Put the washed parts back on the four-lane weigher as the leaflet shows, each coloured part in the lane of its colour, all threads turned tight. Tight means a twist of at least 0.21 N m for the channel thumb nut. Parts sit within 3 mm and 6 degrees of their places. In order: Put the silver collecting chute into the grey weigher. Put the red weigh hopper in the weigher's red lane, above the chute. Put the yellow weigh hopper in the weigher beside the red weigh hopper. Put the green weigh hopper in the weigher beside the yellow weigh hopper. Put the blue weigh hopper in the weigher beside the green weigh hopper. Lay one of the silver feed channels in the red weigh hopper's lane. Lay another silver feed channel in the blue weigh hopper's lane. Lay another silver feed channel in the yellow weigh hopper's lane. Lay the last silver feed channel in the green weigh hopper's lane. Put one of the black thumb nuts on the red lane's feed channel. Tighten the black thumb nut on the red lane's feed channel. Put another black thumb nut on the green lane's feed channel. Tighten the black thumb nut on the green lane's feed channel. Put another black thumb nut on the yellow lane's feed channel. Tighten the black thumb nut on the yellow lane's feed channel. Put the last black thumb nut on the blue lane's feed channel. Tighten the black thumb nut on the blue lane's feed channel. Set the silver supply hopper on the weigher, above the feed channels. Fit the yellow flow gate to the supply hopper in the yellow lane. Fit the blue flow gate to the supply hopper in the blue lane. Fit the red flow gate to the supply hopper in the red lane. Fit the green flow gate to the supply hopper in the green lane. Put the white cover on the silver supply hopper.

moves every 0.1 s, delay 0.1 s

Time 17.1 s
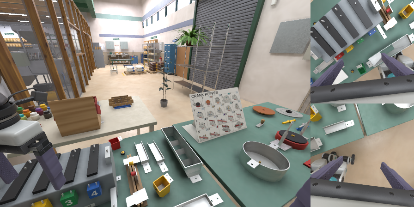C525 R591578279500600500599500489128e635528222 L424578298500600500599500489128e368529251 E506525

B500500579
B500500581
B500500582
B500500582
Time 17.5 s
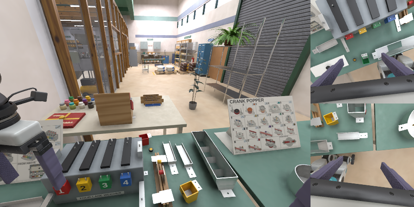C525 R591578279500600500599500489128e635528222 L424578298500600500599500489128e368529251 E506525

B500500582
B500500580
B500500578
B500500575
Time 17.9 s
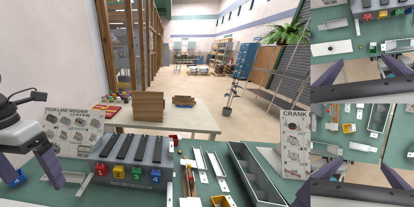C525 R591578279500600499599500489128e636528222 L424578298500600500599500489128e368529251 E506525

B500500571
B500500566
B500500561
B500500556
